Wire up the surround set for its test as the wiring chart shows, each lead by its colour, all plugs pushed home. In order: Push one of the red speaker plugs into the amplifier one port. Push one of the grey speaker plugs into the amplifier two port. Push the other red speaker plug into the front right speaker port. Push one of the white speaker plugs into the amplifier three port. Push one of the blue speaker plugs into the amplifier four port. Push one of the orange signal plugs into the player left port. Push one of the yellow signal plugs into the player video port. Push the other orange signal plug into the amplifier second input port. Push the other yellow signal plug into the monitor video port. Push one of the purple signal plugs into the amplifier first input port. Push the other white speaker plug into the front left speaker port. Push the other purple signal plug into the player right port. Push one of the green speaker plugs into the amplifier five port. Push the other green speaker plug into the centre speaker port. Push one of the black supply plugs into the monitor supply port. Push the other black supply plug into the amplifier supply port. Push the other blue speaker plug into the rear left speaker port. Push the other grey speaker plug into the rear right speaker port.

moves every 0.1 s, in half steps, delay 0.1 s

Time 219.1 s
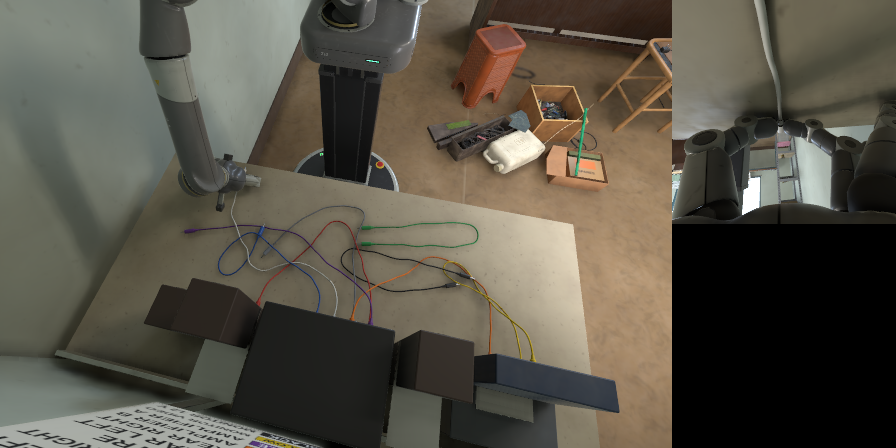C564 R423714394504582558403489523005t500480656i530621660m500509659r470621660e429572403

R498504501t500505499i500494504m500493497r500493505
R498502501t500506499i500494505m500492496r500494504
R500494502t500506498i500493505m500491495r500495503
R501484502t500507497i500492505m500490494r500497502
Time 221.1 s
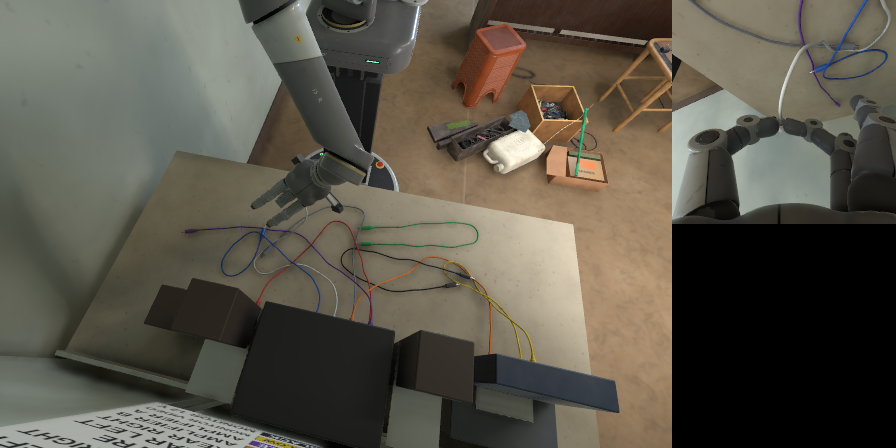C564 R473678355446581522444485419004t500482659i530594676m500509661r470594676e469542383

R585494438498442501500m500477484e539510476
R584498440498442500500t500515490
R582500439498442500500
R580504439498444500500
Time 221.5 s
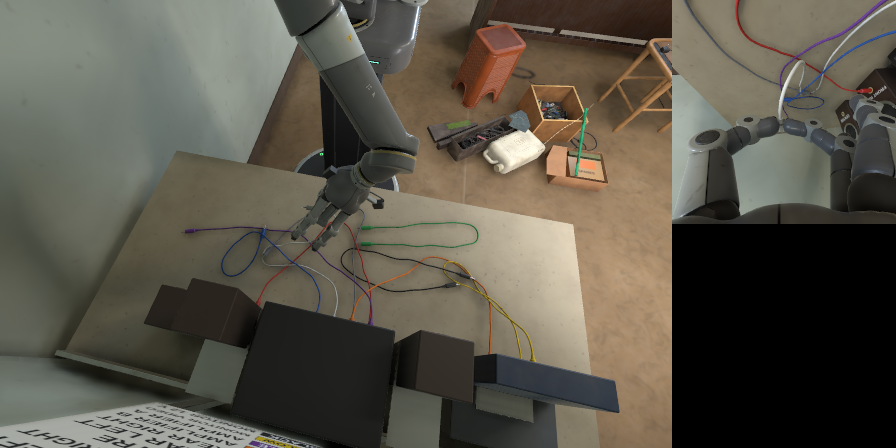C564 R491677341441581496485484403004t500482659i530594676m500509661r470594676e479544378

R582508439498442500500e517522479
R581510437497442497500e507528481
R579512436497442497500e504528482
R578516438497442497500e502532482
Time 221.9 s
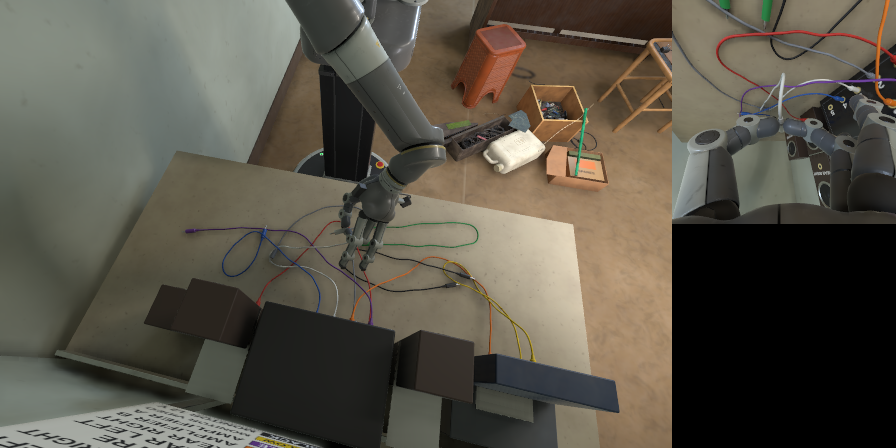C564 R510679327449581471527483405004t500482659i530594676m500509661r470594676e484548373

R581520437497442497500e494538482
R579524436499442498500e488544483
R577528436499440498500e483548484
R575532436497440495500e481552485
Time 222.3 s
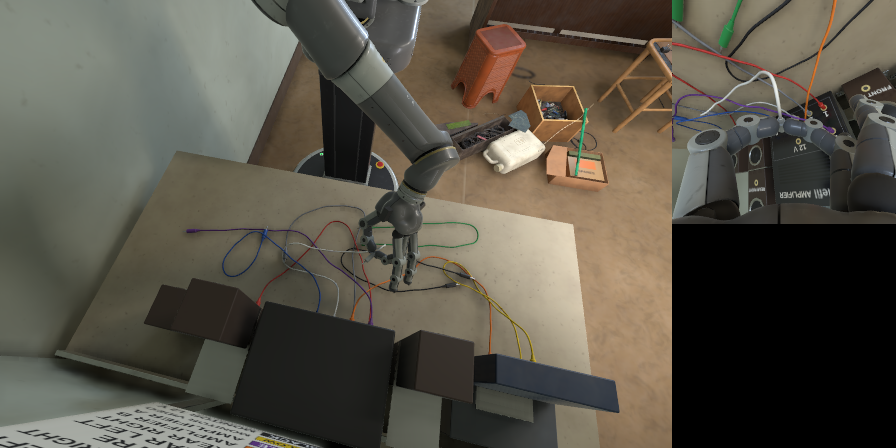C564 R528684312467581452565482426004t500482659i530594676m500509661r470594676e484557369

R577540436497442495500e483558484
R573546437499444496500e483564484
R562552439499450496500e487566485
R549554440499458496500e491564487
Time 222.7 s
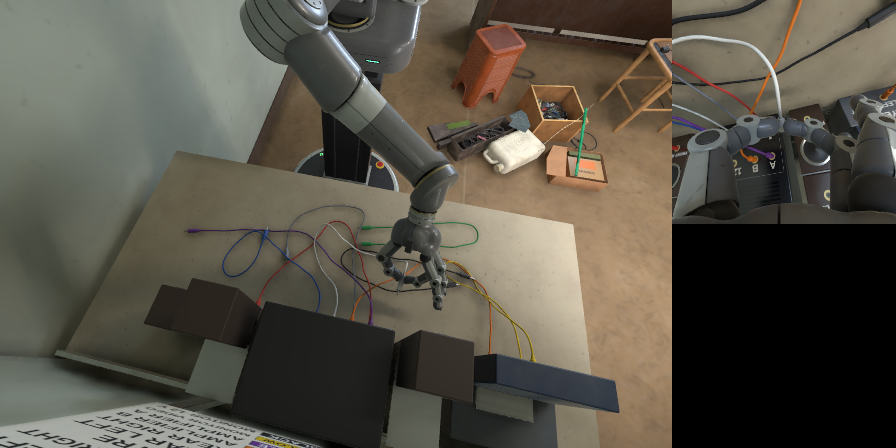C564 R546693298491581442590481460004t500482659i530594676m500509661r470594676e483569365

R528550443499470496500
R509542447499482498500
R497532454499492498500
R490524463
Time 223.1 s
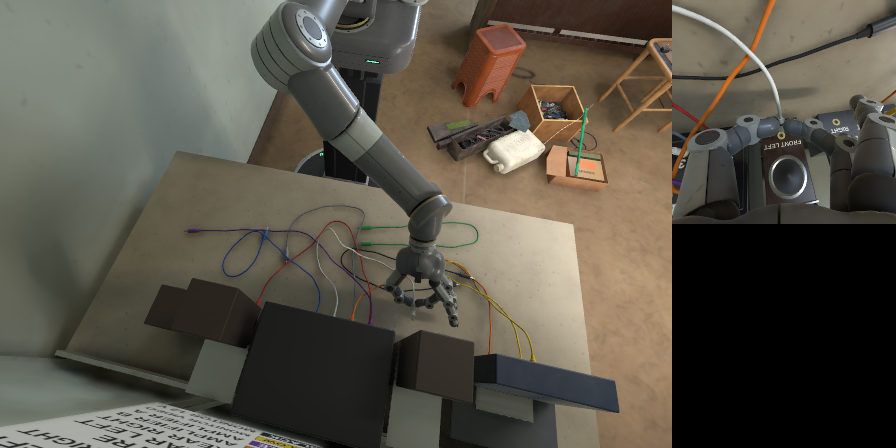C564 R552703286503581442596480478004t500482659i530594677m500509661r470594676e484580362

R490514475e494522499
R493508486t500514491m500479486
Rt500513492m500481488r500499500
Rt500509494i500497501m500487492r500497501
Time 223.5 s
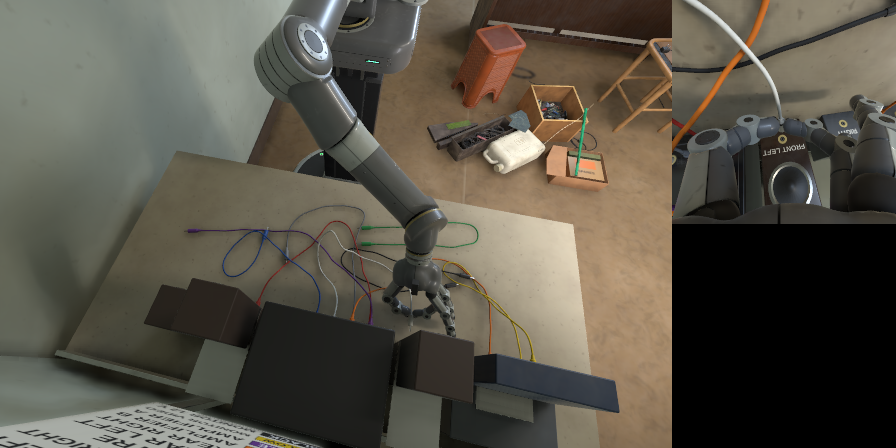C564 R550706281504581441595479478004t500482659i530594677m500509661r470594676e484585361

Rt500508495i500498501m500489493r500498501
Ri500499500r500500501
Ri500508496r500508497
Ri500514493r500514493
